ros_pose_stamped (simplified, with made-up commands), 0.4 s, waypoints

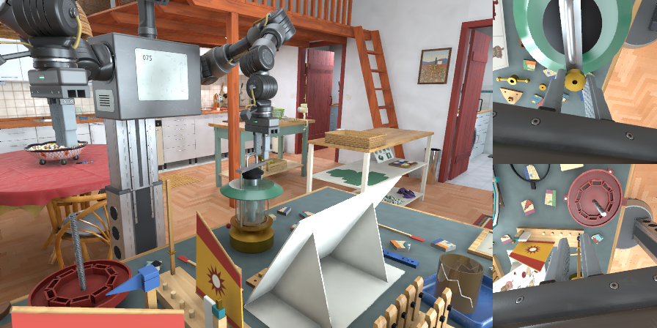R 479 -447 402, 0 0 -100, -99 -10 0, 15. L 505 103 283, 0 0 -100, -98 18 0, 25. Base. Camera 1078 -663 490, -62 75 -24, 77 64 0
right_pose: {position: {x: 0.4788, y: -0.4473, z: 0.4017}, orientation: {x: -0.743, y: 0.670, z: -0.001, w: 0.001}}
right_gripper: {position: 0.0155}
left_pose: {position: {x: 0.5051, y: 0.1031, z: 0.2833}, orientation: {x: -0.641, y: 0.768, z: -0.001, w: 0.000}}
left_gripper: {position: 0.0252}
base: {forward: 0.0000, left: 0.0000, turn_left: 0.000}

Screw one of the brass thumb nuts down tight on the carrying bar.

right_pose: {position: {x: 0.4783, y: -0.4479, z: 0.4012}, orientation: {x: -0.744, y: 0.668, z: 0.001, w: -0.002}}
left_pose: {position: {x: 0.5055, y: 0.1028, z: 0.2833}, orientation: {x: -0.204, y: 0.979, z: -0.002, w: 0.000}}
left_gripper: {position: 0.0194}
base: {forward: -0.0001, left: 0.0000, turn_left: 0.000}
